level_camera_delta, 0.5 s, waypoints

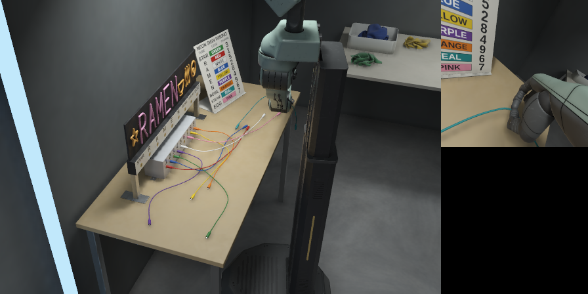R 292 1393 2421, -17 99 2, -2 -3 100, 0, tips 23 47 130, 27 62 131, 8 54 76, -13 52 67. Base. Camera 2305, 0 59 81, 100 0 0

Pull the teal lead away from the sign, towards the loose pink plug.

R494555512500509501500t500508495i500493496m500500500r500500501 B500500500
